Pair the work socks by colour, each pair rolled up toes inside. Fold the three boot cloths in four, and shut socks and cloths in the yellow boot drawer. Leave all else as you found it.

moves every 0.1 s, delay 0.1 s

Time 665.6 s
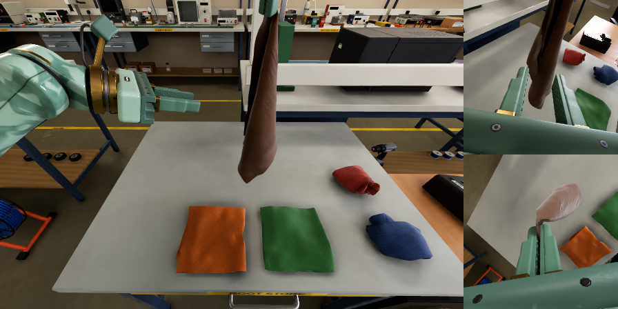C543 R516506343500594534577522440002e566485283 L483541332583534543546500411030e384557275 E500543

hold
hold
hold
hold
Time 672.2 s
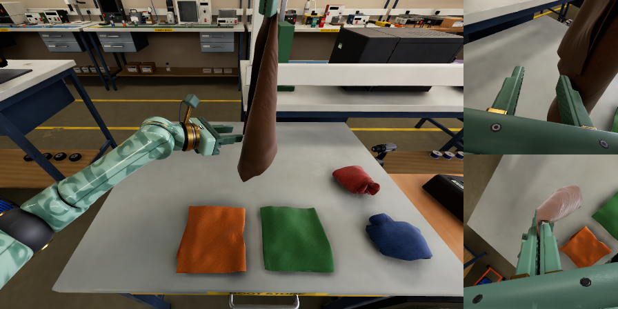C543 R516506343500594534577522440002e566485283 L506576354580531551554500416040e408579283 E500543

L513501496
L512501492
L509500491
L506500493
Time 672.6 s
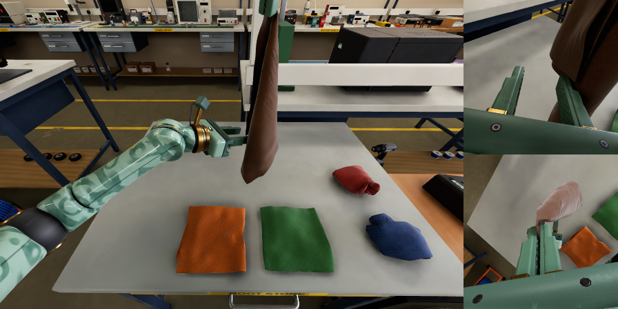C543 R516506343500594534577522440002e566485283 L511577352580531551554501416040e411581284 E500543

hold
hold
L500499499
hold
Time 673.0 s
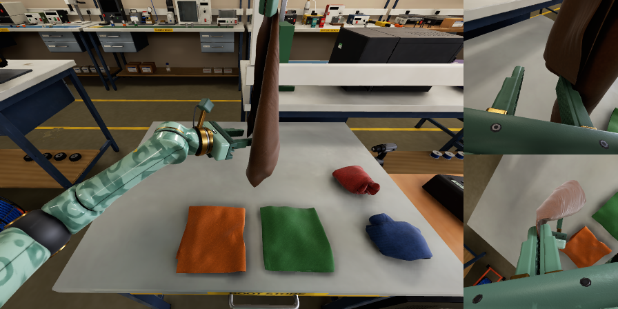C543 R516506343500594534577522440002e566485283 L513577351580531551554500416040e412582284 E500543

hold
hold
hold
hold
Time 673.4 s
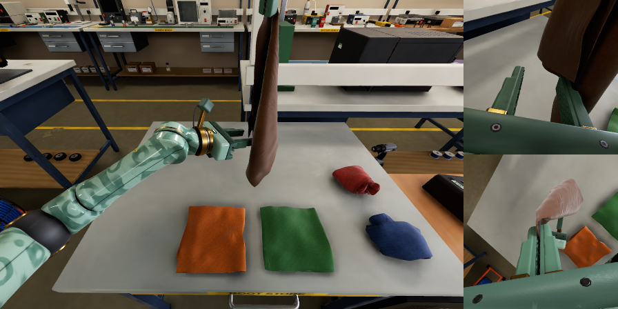C543 R516506343500594534577522440002e566485283 L513577351580531551554500416040e412582284 E500543

hold
hold
hold
hold
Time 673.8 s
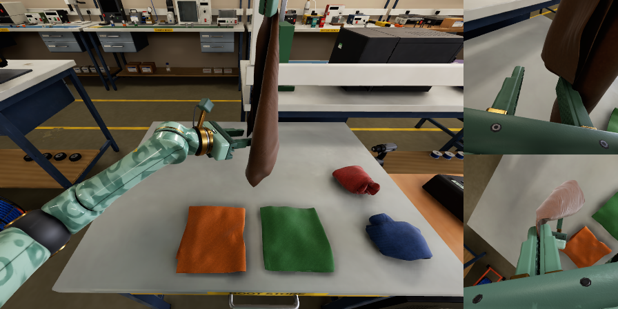C543 R516506343500594534577522440002e566485283 L513577351580531551554500416040e412582284 E500543

hold
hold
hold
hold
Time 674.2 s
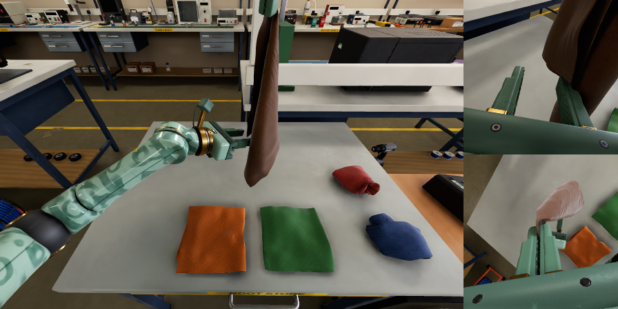C543 R516506343500594534577522440002e566485283 L513577351580531551554500416040e412582284 E500543

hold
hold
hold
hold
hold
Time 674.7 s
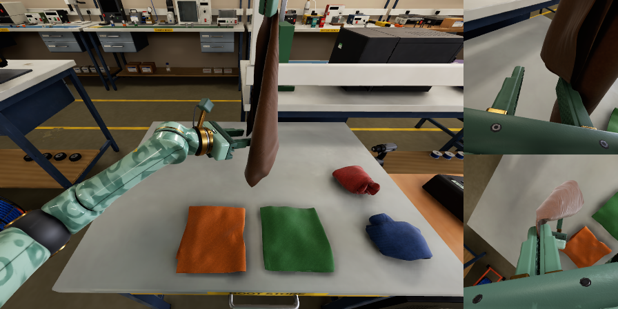C543 R516506343500594534577522440002e566485283 L513577351580531551554500416040e412582284 E500543

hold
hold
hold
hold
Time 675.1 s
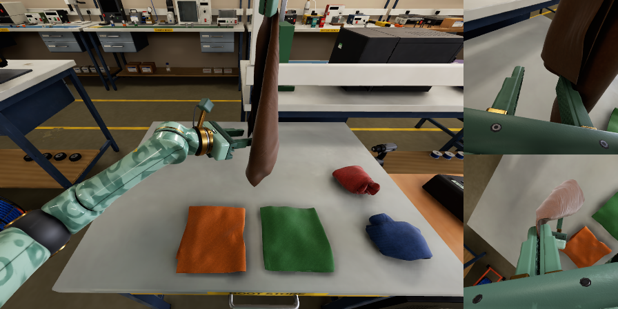C543 R516506343500594534577522440002e566485283 L513577351580531551554500416040e412582284 E500543

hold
R500499499500502501500
R500499499500505502500
R500499499500507503500 L501500499500499499500
R500500499500508503500 L501500498500498499500
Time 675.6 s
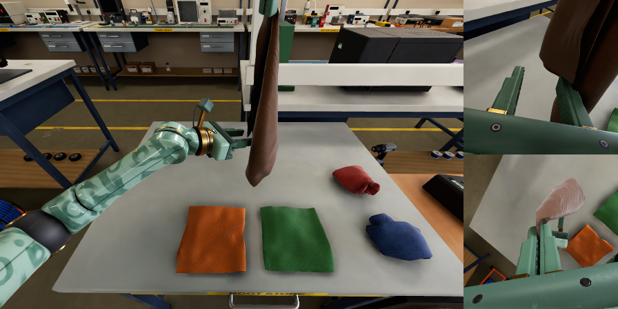C543 R516506343500594534572524435002e566485283 L513577351580531552554500416040e412582284 E500543

R500500499500509503500 L501499498500498500500
R500499499500510503500 L502499499500498500500
R500499498501510504500 L502499499500498500500
R500500498501509504500 L501499499500498500500
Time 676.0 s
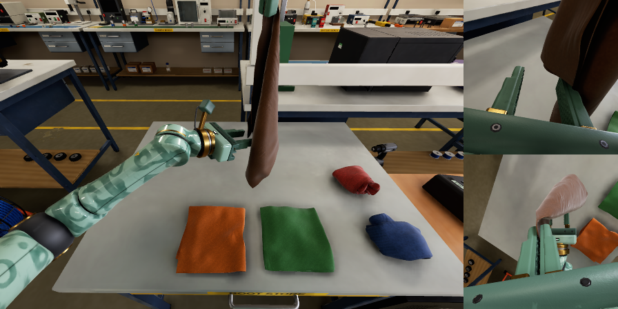C543 R516506343500594534561527426002e566484282 L514577350578531554557500418040e414584283 E500543

R501499499500509504500 L501499498
R500499499500509503500 L501500498500499500500
R499499499500507503500 L501500499500498500500
R500500499500505502500
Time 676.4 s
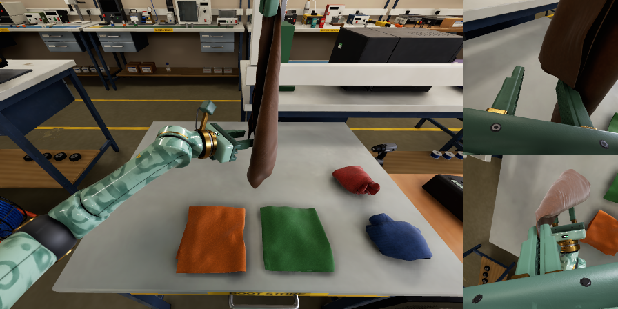C543 R516506343499594534550530419002e566483281 L514577350577531556559500419040e415585283 E500543

hold
R500499499500501500500
hold
hold
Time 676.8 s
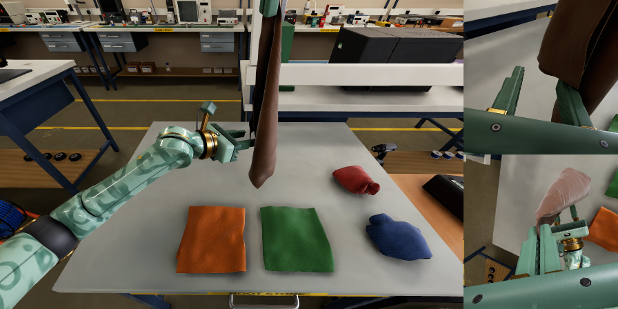C543 R516506343500594534547530417002e566483281 L514577350577531556559500419040e415585283 E500543

hold
hold
hold
hold
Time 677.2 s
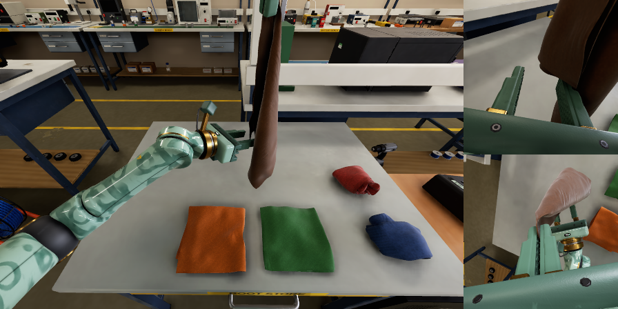C543 R516506343500594534548530417002e566483281 L514577350577531556559500419040e415585283 E500543

hold
hold
hold
hold
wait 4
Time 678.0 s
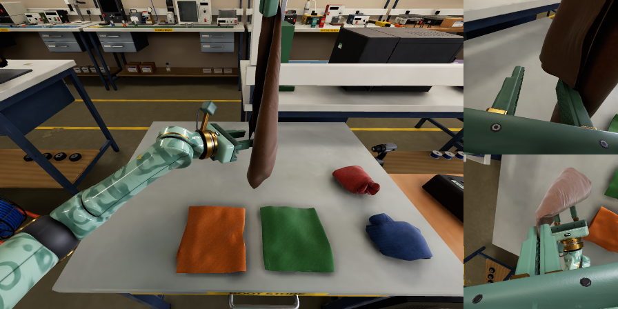C543 R516506343500594534548530417002e566483281 L514577350577531556559500419040e415585283 E500543

hold
hold
hold
hold
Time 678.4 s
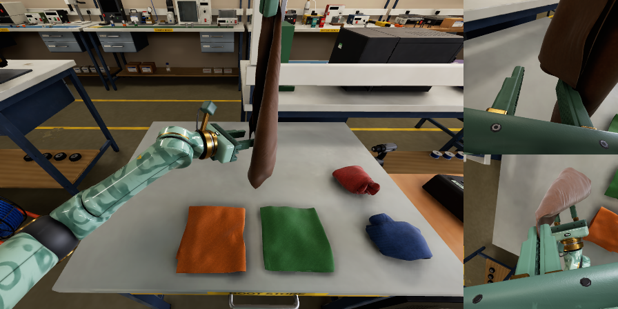C543 R516506343500594534548530417002e566483281 L514577350577531556559500419040e415585283 E500543

hold
hold
hold
hold
Le497497501
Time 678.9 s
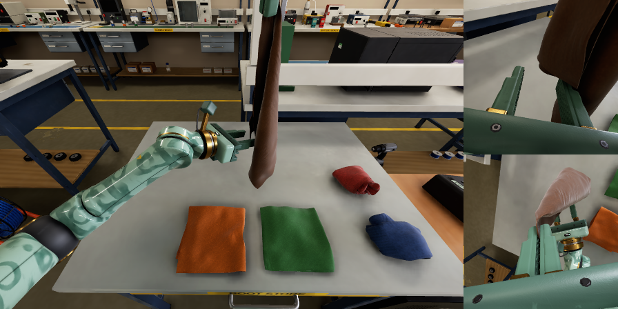C543 R516506343500594534548530417002e566483281 L514577350577531556559500419040e415585283 E500543

Le490486506
L500499499e485476510
Le484472511
Le486471510
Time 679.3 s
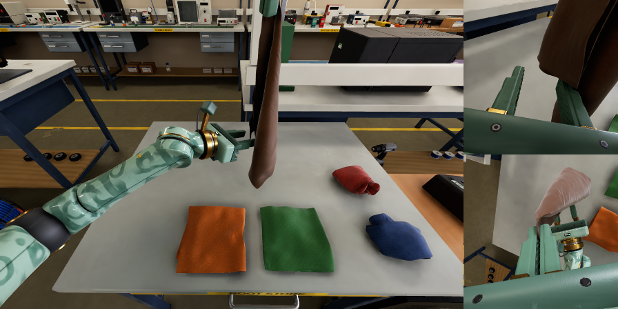C543 R516506343500594534548530417002e566483281 L514577350577531556559500419040e410577286 E500543

Le488472509
Le493480506
hold
hold
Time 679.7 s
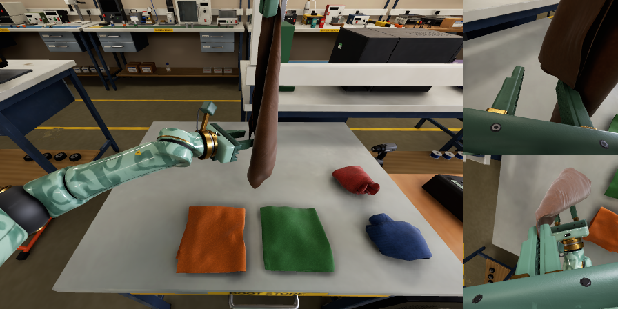C543 R516506343500594534548530417002e566483281 L514577350577531556559500419040e407569289 E500543

hold
hold
hold
hold
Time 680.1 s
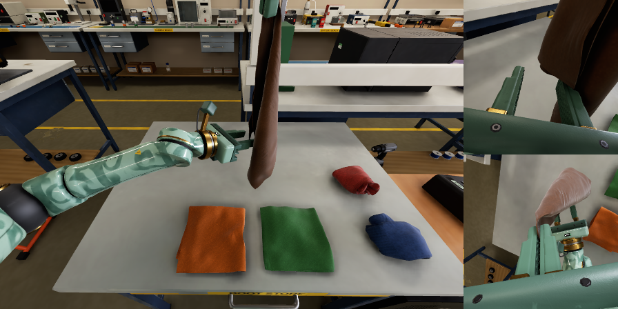C543 R516506343500594534548530417002e566483281 L514577350577531556559500419040e407569289 E500543

hold
hold
hold
L500500499500498500500
L500500500500495500500
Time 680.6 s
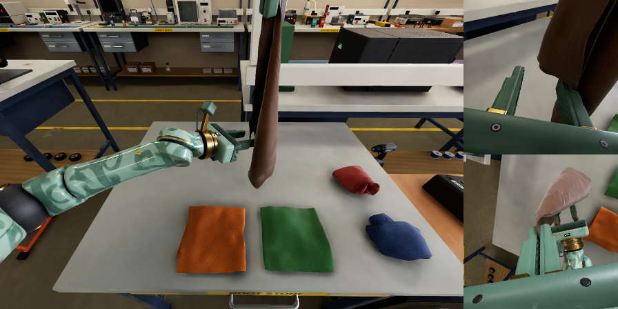C543 R516506343500594534548530417002e566483281 L514577350576531557560500420040e407570288 E500543

L500499500500492500500
L500499499500490500500
L500499499500490501500
L500500499500490501500
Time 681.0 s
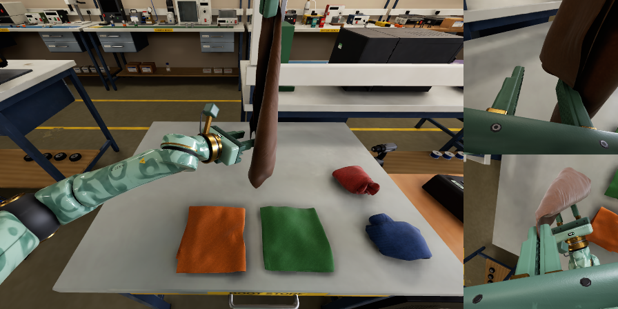C543 R516506343500594534548530417002e566483281 L514577350569531565569500427040e410574288 E500543

L500500499499489500500
L500499499499489500500
L500499499500489500500
L499500499500489501500
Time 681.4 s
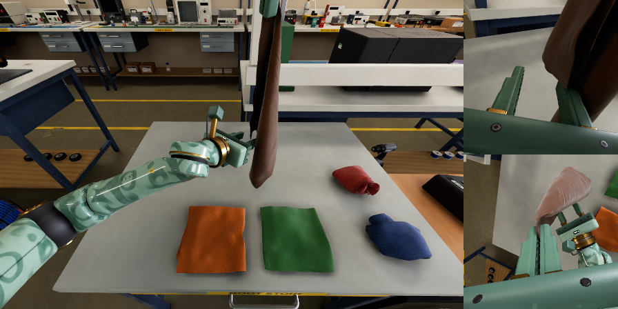C543 R516506343500594534548530417002e566483281 L514577350558533575579499439040e416580287 E500543

L499500499500489501500e516508501
L500500499500490501500
L500499499500492500500
L500499499500494500500
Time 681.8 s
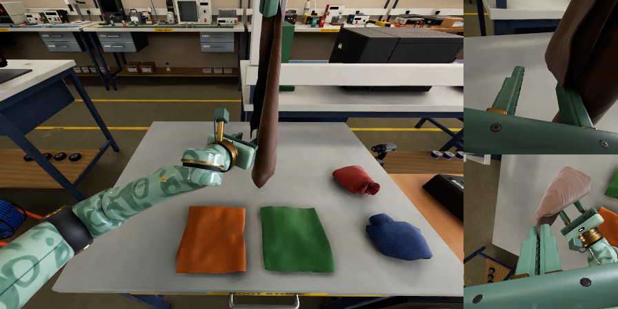C543 R516506343500594534548530417002e566483281 L513577349545533583588500452040e423584287 E500543

hold
R500500500
hold
hold
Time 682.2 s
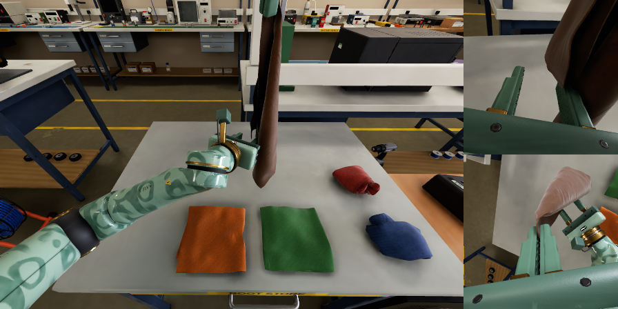C543 R516506343500594534548530417002e566483281 L514577349542534584589500455040e425585286 E500543

hold
hold
hold
hold
hold
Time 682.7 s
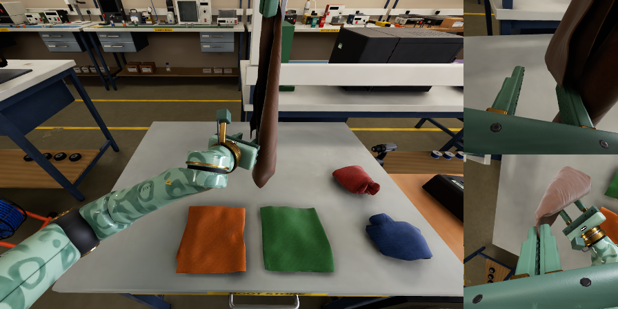C543 R516506343500594534548530417002e566483281 L514577349542534584589500455040e425585286 E500543

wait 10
L500497499
L500495500499500500500
L500492500
L500490500
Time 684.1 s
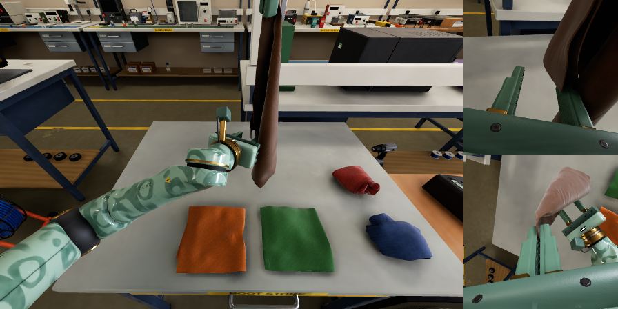C543 R516506343500594534548530417002e566483281 L514575349542534584589500455040e426585287 E500543

L501489500
L501490500
L500491500
L500494500
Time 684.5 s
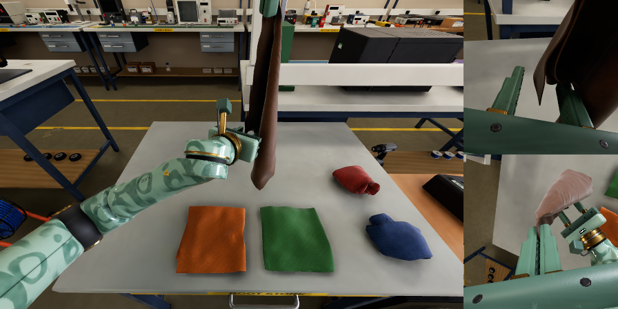C543 R516506343500594534548530417002e566483281 L514571350542534584589500455040e427583288 E500543

L500497500
hold
L500499499
hold
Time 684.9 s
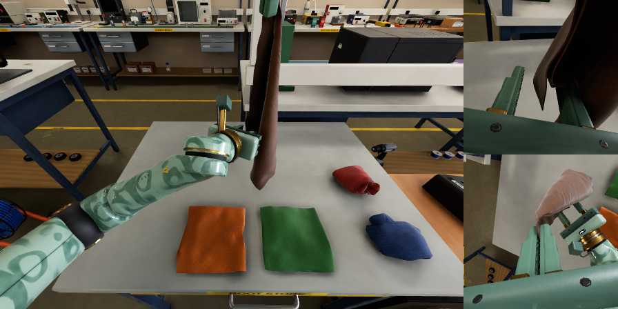C543 R516506343500594534548530417002e566483281 L514570350542534584589500455040e427583289 E500543

hold
hold
L500500499500500500460
hold
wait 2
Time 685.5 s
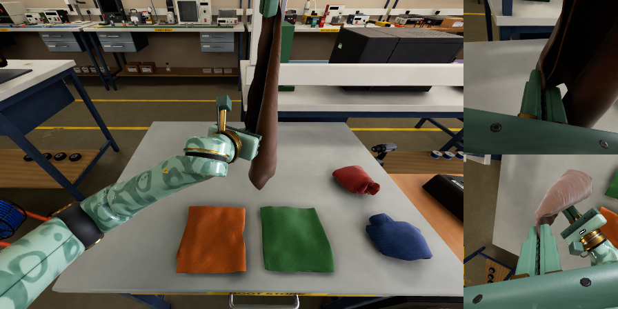C543 R516506343500594534548530417002e566483281 L514571350542534584589500455003e427583288 E500543

L499499499
hold
L499500498
hold
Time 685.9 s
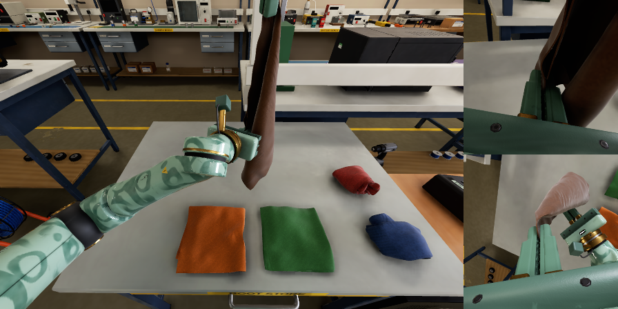C543 R516506343500594534548530417002e566483281 L513571349542534584589500455003e427583288 E500543

hold
L500499499
hold
hold
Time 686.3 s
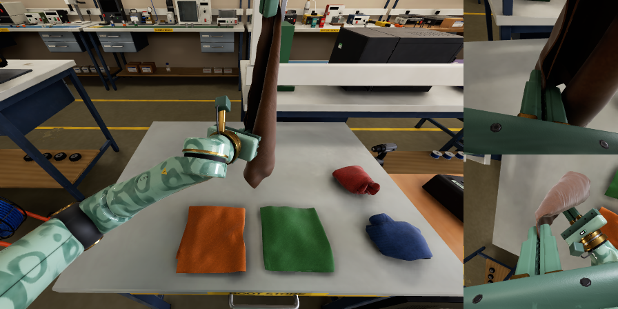C543 R516506343500594534548530417002e566483281 L513571349542534584589500455003e427583288 E500543

hold
hold
L500500499
hold
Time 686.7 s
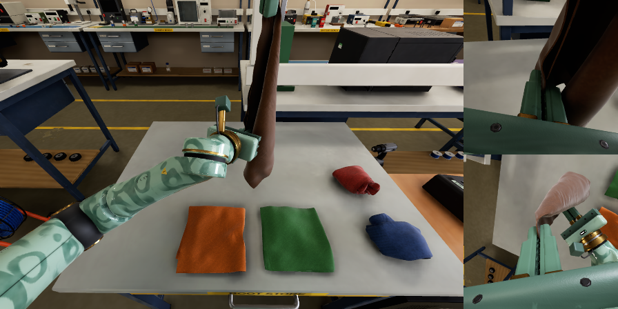C543 R516506343500594534548530417002e566483281 L513571349542534584589500455003e427583288 E500543

hold
L500499499
hold
hold
hold
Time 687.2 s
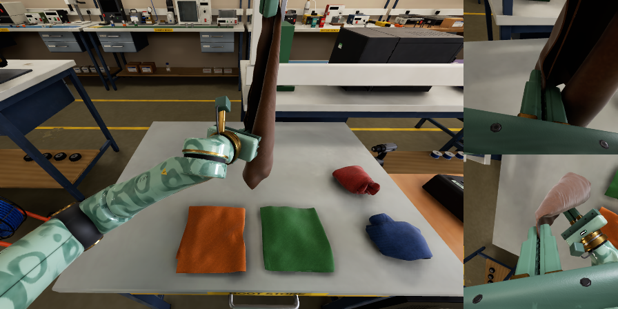C543 R516506343500594534548530417002e566483281 L513571349542534584589500455003e427583288 E500543

hold
hold
hold
hold
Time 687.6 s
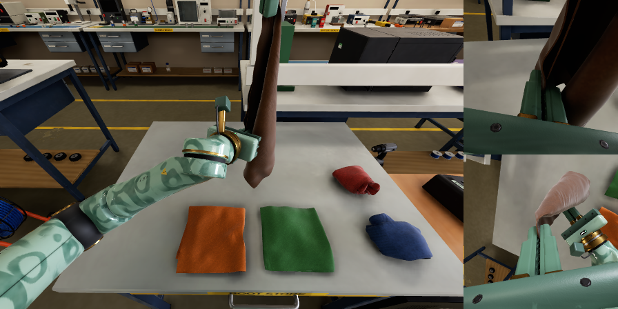C543 R516506343500594534548530417002e566483281 L513571349542534584589500455003e427583288 E500543

hold
hold
hold
hold
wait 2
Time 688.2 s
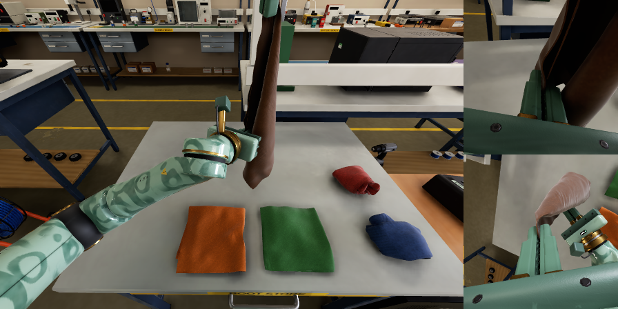C543 R516506343500594534548530417002e566483281 L513571349542534584589500455003e427583288 E500543

hold
hold
hold
R501499499500496499500 L497499499500501502500
R502499499500492497500 L494498499499502504500
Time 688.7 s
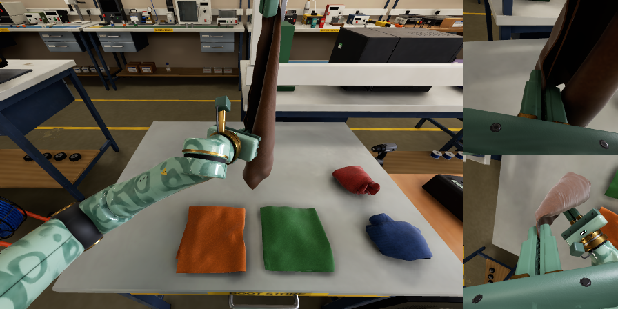C543 R516506343500594534548530417002e566483281 L513571349542534584589500455003e427583288 E500543

R502500499500489496500 L491496500498503506500
R503501499500486495500 L490495500497504507500
R503501498500485494500 L489495500497505507500e487484506
R503501498500485494500 L489495500497505507500e486483506
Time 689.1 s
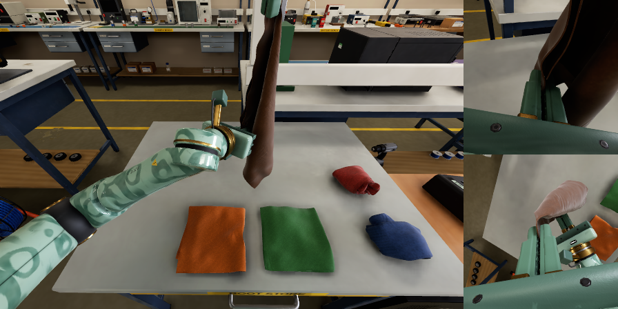C543 R517506343499594534562527426002e568484282 L510569349543540581587506451003e423580290 E500543

R503501499500484494500 L488495499497505508500
R504502499500484494500 L488494499498505508500
R503502498500484494500 L489493499498504507500
R503502498500485494500 L489493498497504507500
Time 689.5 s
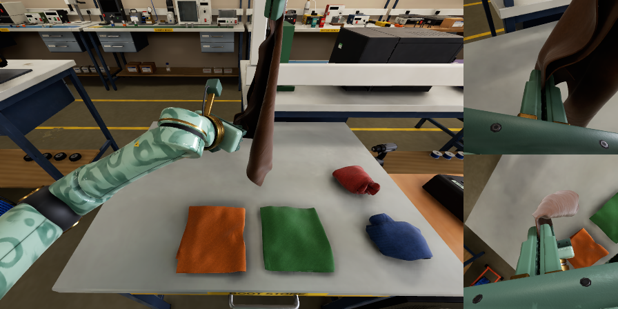C543 R518507342500594534582520446002e570486284 L504567349544549576581514444003e417571292 E500543

R503502498500485495500 L488494499497505508500
R503502498500484495500 L488493499497505508500
R503502498500484494500 L488493499497505507500
R503502498499485494500 L489493498498505507500
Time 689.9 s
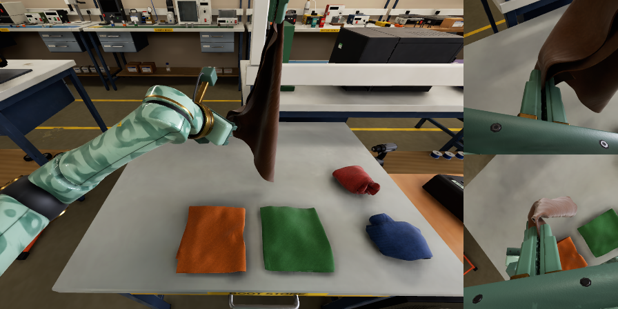C543 R519508342499594535592514464002e573488285 L500565348543556571576520438003e413566293 E500543

R503503498499485494500 L488492498498505508500
R504503497500485494500 L488492498497504508500
R504504497500484494500 L488491497497505508500
R503505497499484495500 L488490496497505508500
